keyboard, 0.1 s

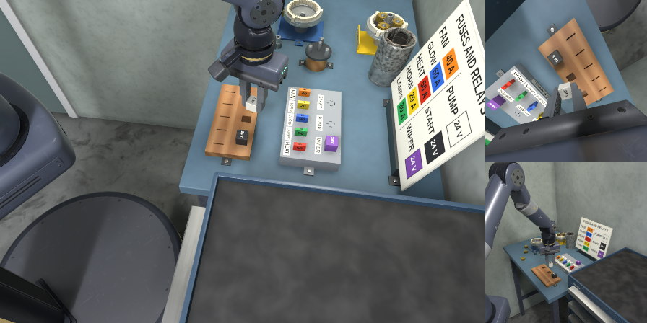R 14 533 490, 0 100 0, -89 0 46, 22. Base. Camera 605, -1 84 55, 100 1 0

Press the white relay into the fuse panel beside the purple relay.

> d11 r3 s2 e12 x22
